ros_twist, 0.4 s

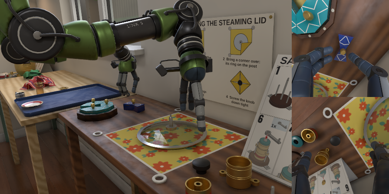R 599 -220 147, 0 0 -100, 18 98 0, 126, tips 0 -75 146, 12 74 147, -12 74 147. L 540 328 90, -1 0 -100, 78 63 0, 34, tips 0 26 145, 12 -25 146, -12 -25 147. Base. Camera 348 -803 368, 22 94 -26, 97 -24 -7

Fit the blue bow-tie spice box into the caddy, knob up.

right_twist: {linear: {x: -0.001, y: 0.000, z: 0.001}, angular: {x: 0.00, y: 0.00, z: 0.00}}
right_gripper: {position: 0.126}
right_thumb: {thumb_x: 0.000, thumb_y: 0.000, thumb_z: 0.000}
right_index: {index_x: 0.000, index_y: 0.000, index_z: 0.000}
right_middle: {middle_x: 0.000, middle_y: 0.000, middle_z: 0.000}
left_twist: {linear: {x: 0.011, y: -0.002, z: -0.022}, angular: {x: 0.01, y: 0.02, z: -0.04}}
left_gripper: {position: 0.035}
left_thumb: {thumb_x: 0.000, thumb_y: 0.000, thumb_z: 0.000}
left_index: {index_x: 0.000, index_y: 0.000, index_z: 0.000}
left_middle: {middle_x: 0.000, middle_y: 0.000, middle_z: 0.000}
cmd_vel: {linear: {x: 0.000, y: 0.000}, angular: {z: 0.000}}
